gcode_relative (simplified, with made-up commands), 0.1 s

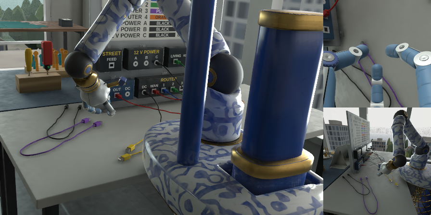R 385 213 913, 53 -47 -71, -54 46 -71, 29, tips 0 -22 147, 20 11 147, -20 11 147. Base. Camera -718 560 1315, 85 -43 -32, -43 -90 7

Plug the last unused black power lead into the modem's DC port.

G91 G1 X0.0 Y0.0 Z0.0 A0.0 B0.0 C0.0 S28.4
M100 (base) 5.4 10.2 0.0
